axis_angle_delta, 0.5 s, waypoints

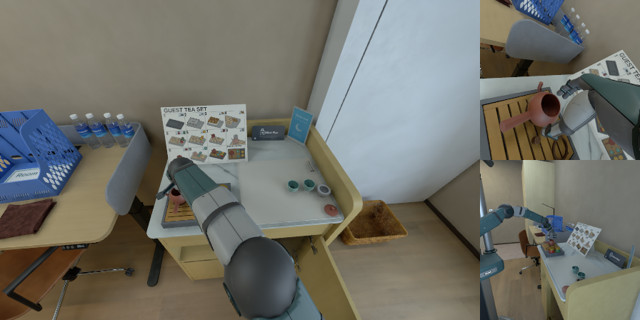R -16 740 105, 4 0 -100, -14 99 0, 74, tips 15 3 124, 24 90 126, 6 94 125. Base. Head 60 45. Camera -20 244 695, 36 62 -70, 87 -50 0

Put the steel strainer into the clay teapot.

position: 10.4 -5.2 1.4; rotation: 0.01 0.02 -1.00 8.7; gripper: 6.6; thumb: 0.0 0.3 0.0; index: 0.0 -0.2 0.0; middle: 0.0 -0.6 0.0
base: 0.0 0.0 0.0
head: -0.1 0.0
